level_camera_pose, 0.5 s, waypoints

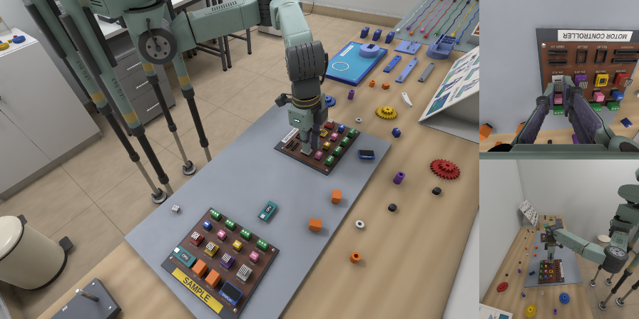R 136 515 491, 13 99 1, 65 -9 76, 13. Base. Camera 570, -8 75 66, 99 10 0
R534629373513599501565491576013 B500500500

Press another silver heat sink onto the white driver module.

R533629373512599501565492576006
